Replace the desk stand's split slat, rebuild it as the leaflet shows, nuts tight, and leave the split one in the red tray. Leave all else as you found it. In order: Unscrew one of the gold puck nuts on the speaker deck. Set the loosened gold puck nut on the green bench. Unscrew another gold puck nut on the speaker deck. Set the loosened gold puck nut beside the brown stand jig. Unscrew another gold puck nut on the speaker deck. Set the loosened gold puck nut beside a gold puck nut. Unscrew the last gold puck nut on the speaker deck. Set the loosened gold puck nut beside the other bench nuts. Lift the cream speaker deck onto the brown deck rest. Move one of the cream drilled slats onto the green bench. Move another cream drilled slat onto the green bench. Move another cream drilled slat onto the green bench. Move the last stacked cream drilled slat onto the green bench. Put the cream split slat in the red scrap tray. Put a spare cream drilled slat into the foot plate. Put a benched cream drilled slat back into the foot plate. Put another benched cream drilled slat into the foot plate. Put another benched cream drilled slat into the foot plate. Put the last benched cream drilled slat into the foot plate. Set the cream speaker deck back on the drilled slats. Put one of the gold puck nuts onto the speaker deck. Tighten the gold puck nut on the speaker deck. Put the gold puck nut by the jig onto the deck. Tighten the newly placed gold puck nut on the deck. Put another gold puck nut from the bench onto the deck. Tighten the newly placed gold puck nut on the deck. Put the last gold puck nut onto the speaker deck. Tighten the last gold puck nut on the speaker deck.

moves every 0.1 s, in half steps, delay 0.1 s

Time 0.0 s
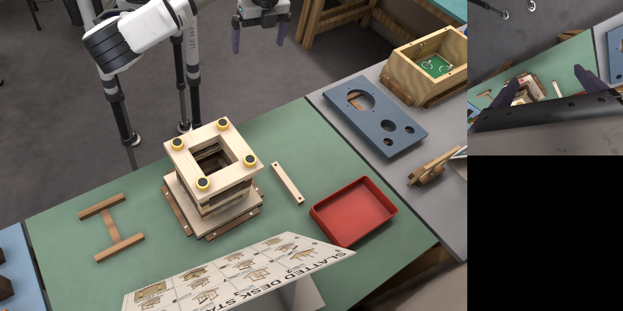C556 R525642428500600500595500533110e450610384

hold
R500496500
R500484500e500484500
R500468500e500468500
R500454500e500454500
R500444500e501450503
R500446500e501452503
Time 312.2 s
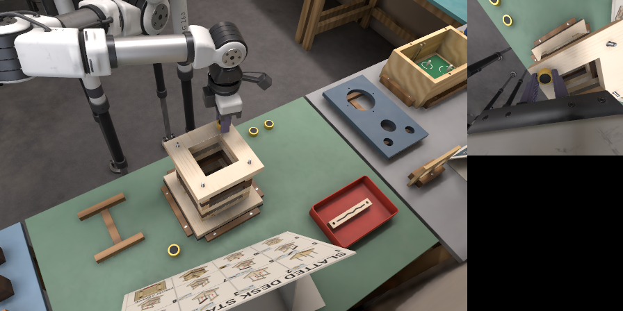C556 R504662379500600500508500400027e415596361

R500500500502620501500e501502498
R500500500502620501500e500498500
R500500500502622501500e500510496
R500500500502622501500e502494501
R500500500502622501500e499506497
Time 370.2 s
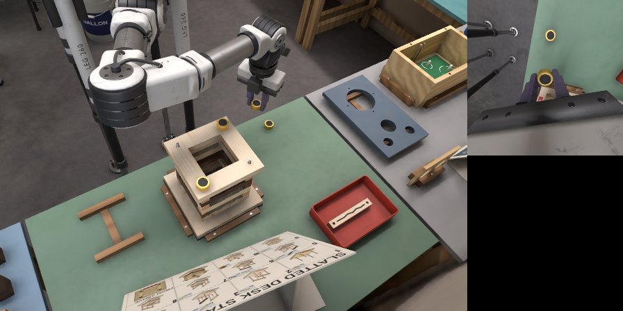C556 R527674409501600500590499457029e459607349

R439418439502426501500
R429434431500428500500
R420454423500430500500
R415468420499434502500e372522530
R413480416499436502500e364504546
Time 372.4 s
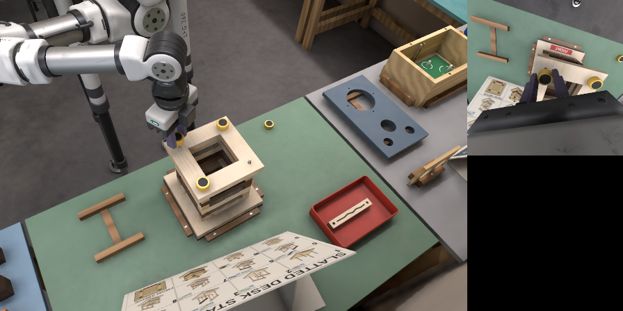C556 R478657363500600500549500587029e389613374

R500516500500496500500
R500510500
R500504500
hold
hold
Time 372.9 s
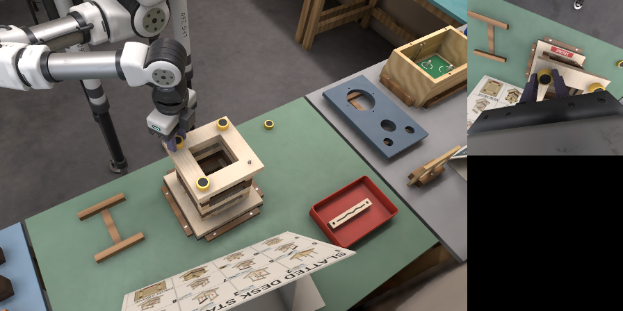C556 R478661363500600500545500589029e389615374

R500504500
R500510500500508500500
R500510500500546500500
R500504500500588500500
R500504500502616501500
R500504500502622501500
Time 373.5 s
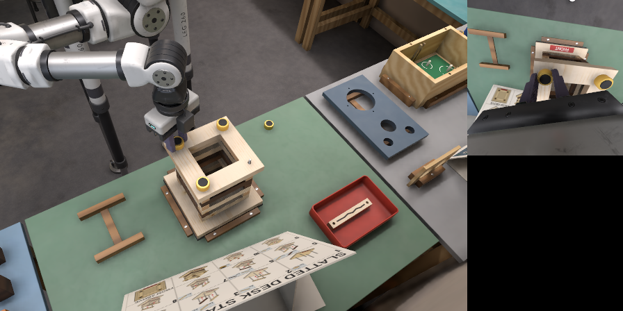C556 R478662364500600500569500573029e389613375

R502504501500622500500
R502504501500622500500
R500504500500622500500e501448517
R501504498502622501500
R501504498502622501500
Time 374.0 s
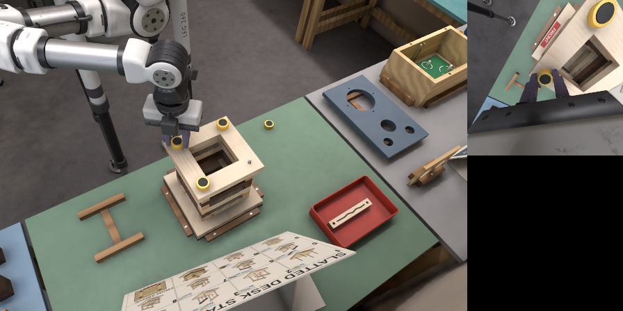C556 R478662364500600500598500478029e389602378

R501504498500622500500e505474508
R501504498500622500500e502490504
R501504498500622500500e499506497
R501504498500622500500e501504498
R500504500500622500500e502496501
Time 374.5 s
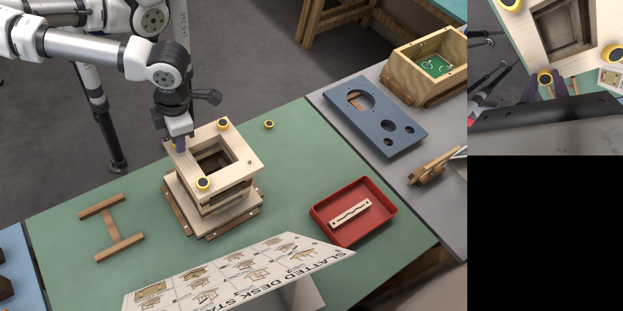C556 R479662363500600500521500402029e390596380

R500504500500622500500e500500500
R500504500500622500500e500500500
R498504499500622500500e499510497
R500504500502622501500
R500504500502622501500e499504497
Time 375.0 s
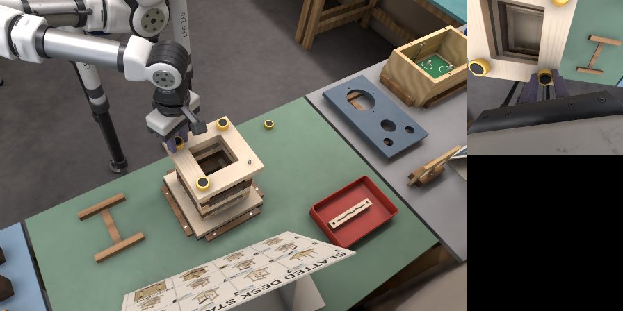C556 R478662363500600500426500433029e390596380

R500504500500624500500e499498502
R500504500500622500500e498506499
R500504500500622500500e499496502
R500504500500622500500e498504499
R499504502500622500500e498506499
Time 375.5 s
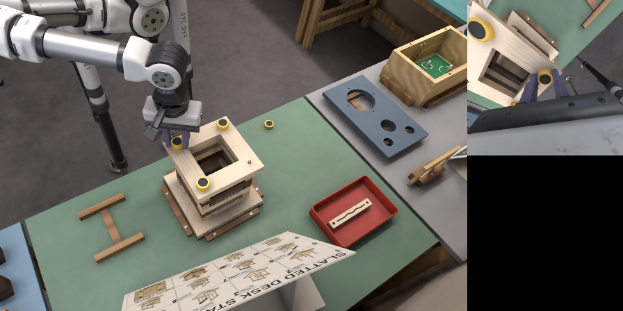C556 R478662363500600500405500530029e389596380

R499504502500622500500
R499504502502614501500
R500504500502576501500
R500504500500534500500
hold
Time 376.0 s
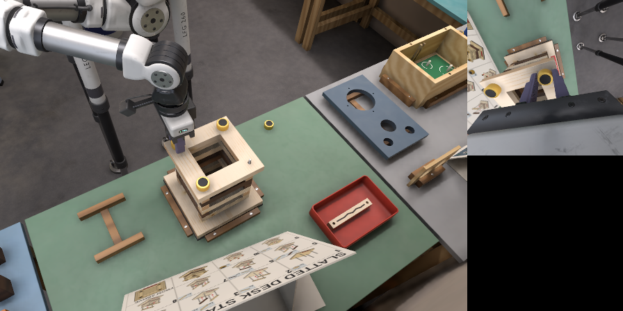C556 R478662363500600500457500590029e390591382

hold
R500504500500500500513
hold
hold
hold
hold
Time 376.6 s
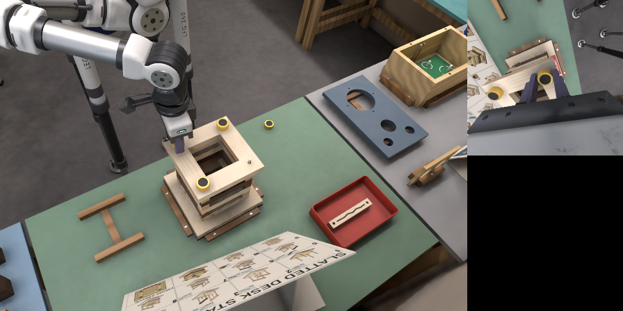C556 R478662363500600500460500592042e390591382

hold
R502500501500492500500
R500500500500454500500
R500500500500410500500e493544484
R500500500500384500500
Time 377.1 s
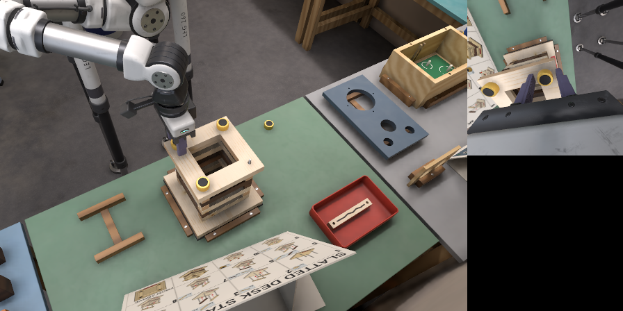C556 R478662363500600500435500576042e390595381

R501500498500380500500
R500500500500380500500
R500500500500380500500
R500500500500380500500
R500500500500380500500
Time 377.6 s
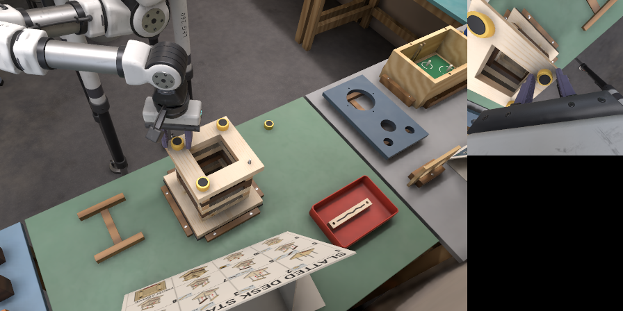C556 R478662363500600500400500494042e389604378

R500500500500380500500
R500500500500378500500e501546487
R500500500500380500500
R500500500500380500500
R500500500500380500500e501504498
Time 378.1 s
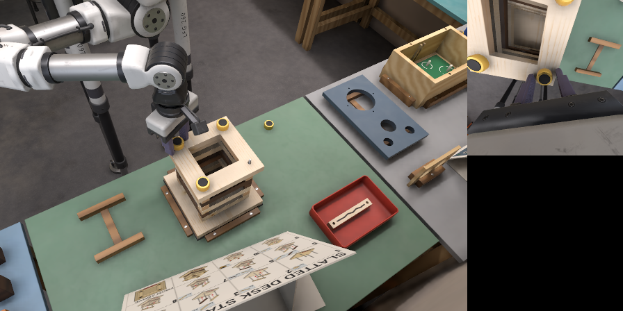C556 R478662363500600500455500411042e389615374

R500500500500378500500
R500500500500380500500e501504498
R502500501501380498500e499496502
R500500500500380500500
R500500500500378500500e501506498
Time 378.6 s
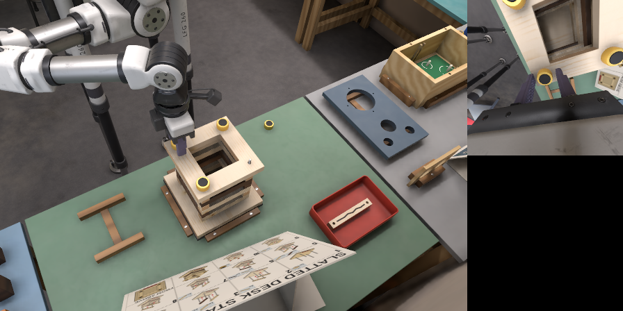C556 R478662363500600500554500416042e389617374

R500500500500378500500e499494502
R500500500500380500500
R500498500500380500500e499492502
R502498501500380500500e500496500
R500500500500380500500
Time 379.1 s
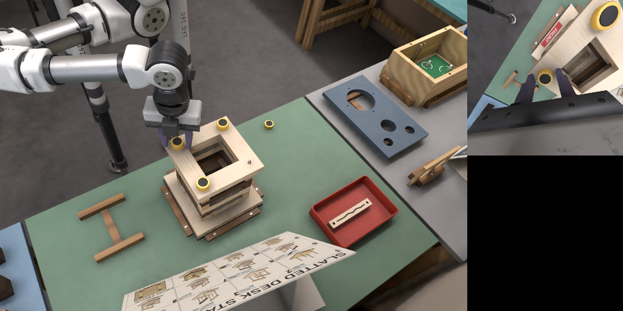C556 R478662363500600500599500514042e389616374

R500500500500380500500e500502500
R500500500500378500500e499494502
R500500500500386500500
R500500500500426500500
R501500498500468500500
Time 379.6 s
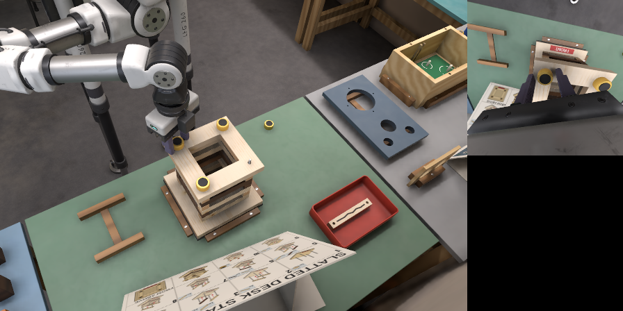C556 R478662363500600500551500586042e389617374

R500500500
R500500500500500500460
R500500500500502500460
R500500500500502500460
hold
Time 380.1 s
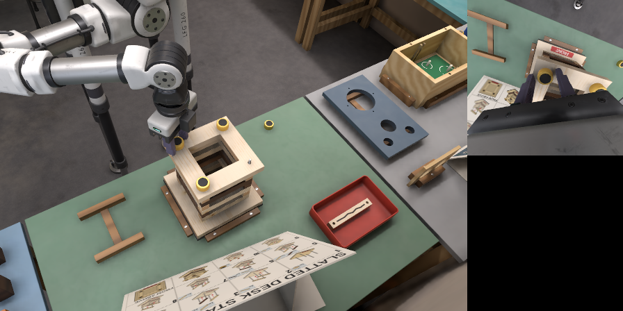C556 R478662363500600500545500589042e389618373

hold
R500500500500500500469
R500500500500508500500
R500500500500546500500
R500500500500588500500e497464510
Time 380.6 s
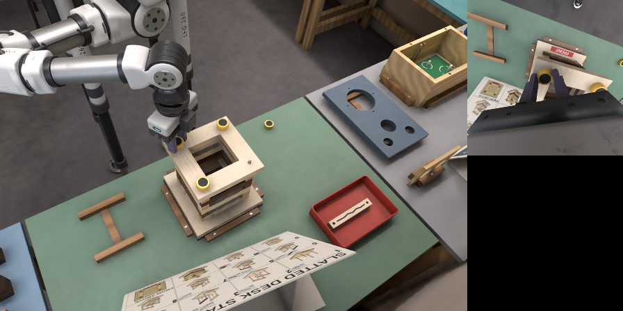C556 R478662363500600500549500587029e389618373

R500500500500614500500
R500500500500620500500
R500500500500620500500
R500500500502620501500
R500500500502622501500
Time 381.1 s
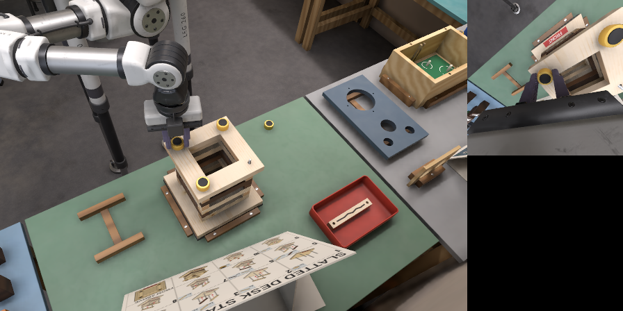C556 R478662363500600500600500508029e389609376

R500500500500622500500
R500500500500620500500
R500500500500620500500
R500500500500620500500e502478508
R500500500500622500500e501486505
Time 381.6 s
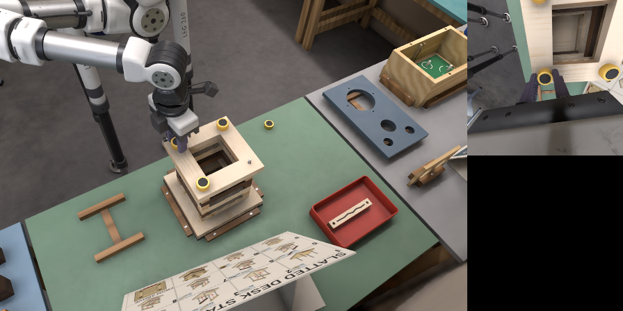C556 R478662363500600500549500413029e389597380

R500500500502620501500e501500498
R500500500502620501500e503496499
R500500500502620501500e500506496
R500500500500622500500e501502498
R500500500500622500500e502496501
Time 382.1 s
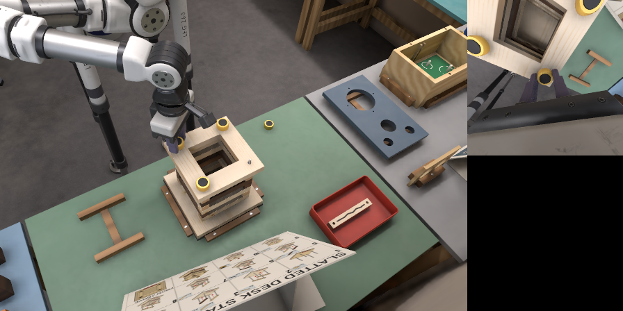C556 R478662363500600500459500409029e389596380

R500500500500622500500e500502500
R500500500500620500500e502498501
R500500500500620500500e502506497
R500500500500620500500
R500500500500622500500e501504498
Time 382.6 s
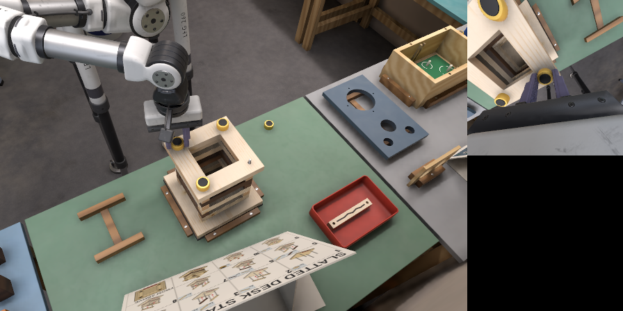C556 R478662363500600500401500489029e389596380

R500500500500622500500e502496501
R500500500500620500500e499506497
R500500500500620500500e502496501
R500500500500614500500
R500500500500576500500
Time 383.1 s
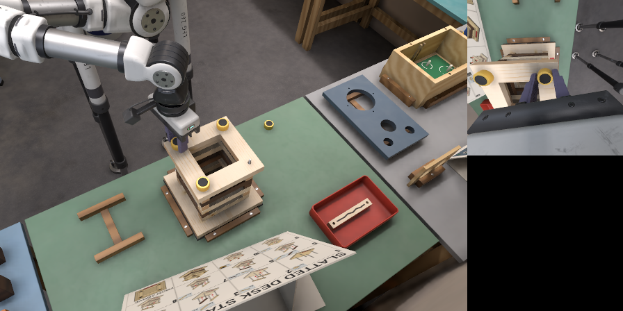C556 R478662363500600500440500580029e390596380

hold
hold
hold
R500500500500500500513
hold
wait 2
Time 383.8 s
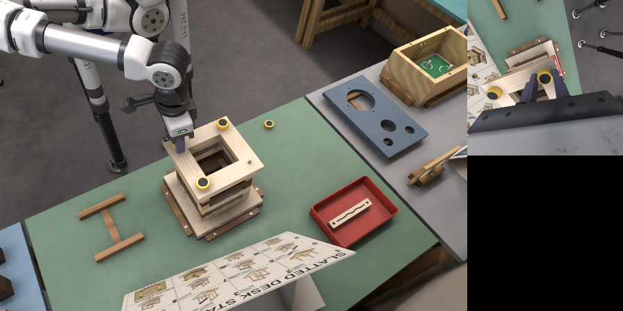C556 R478662363500600500460500592029e390593381

hold
hold
R500500500500476500500
R500500500500432500500
R500500500500394500500
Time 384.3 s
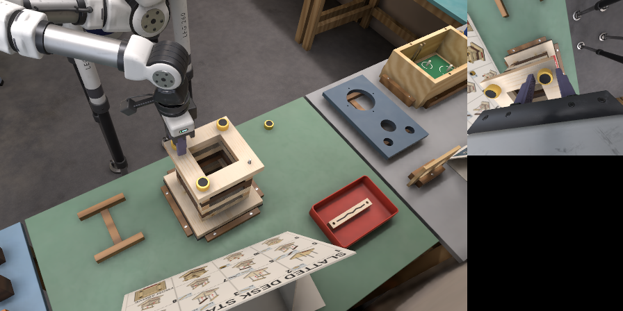C556 R478662363500600500451500587042e390593381

R500502500500380500500e494556480
R500500500500380500500
R500500500500380500500
R500500500500380500500
R500500500500380500500
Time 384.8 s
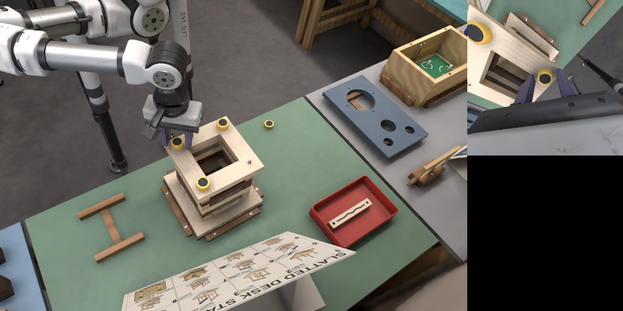C556 R478662363500600500400500504042e389605377

R501500498500380500500
R500500500500378500500e504548486
R500500500500378500500
R500500500500380500500e501524494
R500500500500380500500e500498500
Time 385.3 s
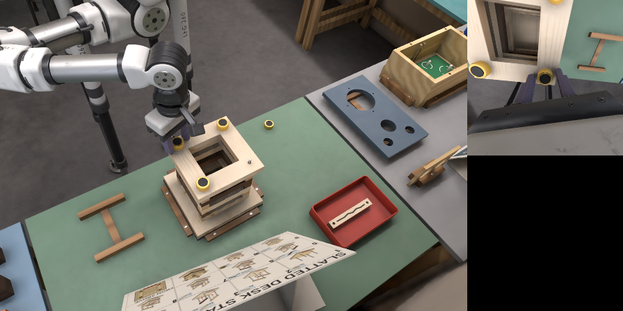C556 R478662363500600500446500416042e389616374

R500500500500380500500
R500500500500380500500e498504499
R500502500500380500500e496494502
R500500500500380500500
R500500500500378500500e496494502
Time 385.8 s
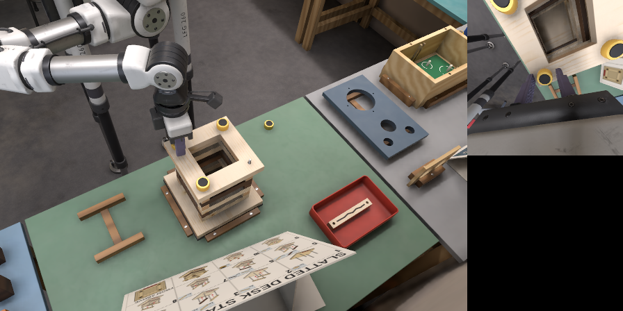C556 R478662363500600500545500411042e389616374

R500500500500378500500e499494502
R498500499500380500500
R500500500500380500500e500500500
R500500500500380500500e499494502
R500500500500380500500
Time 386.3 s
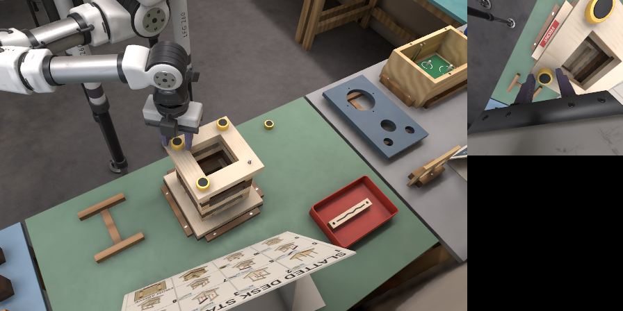C556 R478662363500600500600500493042e389617374

R500500500500380500500e500502500
R500500500500378500500e499494502
R500500500500378500500
R500500500500404500500
R500500500500448500500
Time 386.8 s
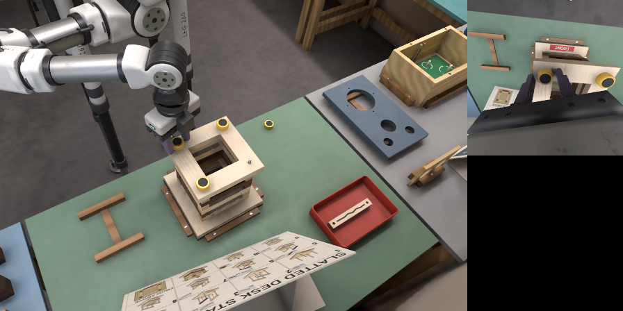C556 R478662363500600500557500583042e389617374

R500500500
hold
R500500500500502500460
R500500500500502500460
R500500500500500500460
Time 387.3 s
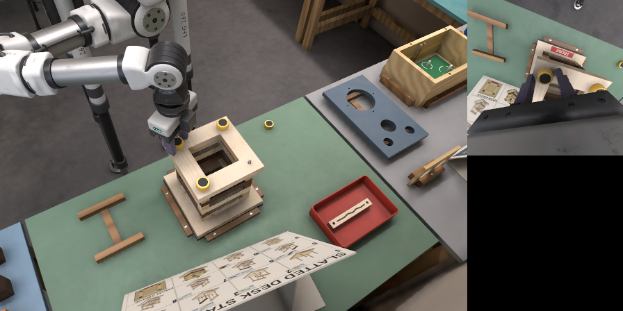C556 R478662363500600500545500589042e390619373

hold
R500500500500500500470
hold
R500500500500526500500
R500500500500570500500
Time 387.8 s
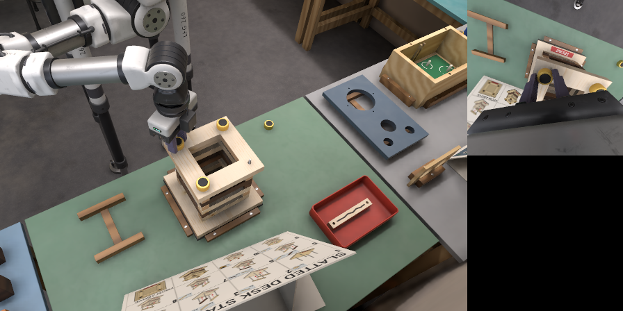C556 R478662363500600500546500589029e390619373

R500500500500604500500
R500500500500618500500
R500500500500620500500
R500500500500620500500
R500500500502620501500
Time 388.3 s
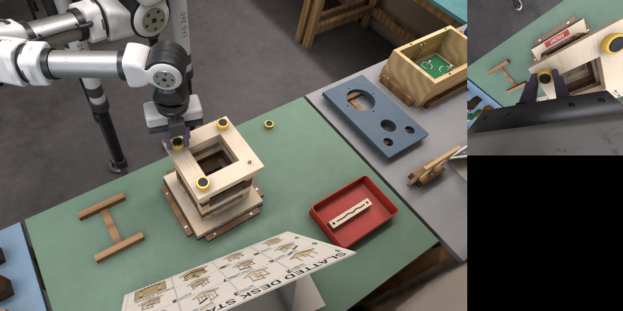C556 R478662363500600500598500518029e389612375

R500500500502622501500
R500500500500622500500
R500500500500620500500
R500502500500620500500e506446518
R500502500500620500500e506460513
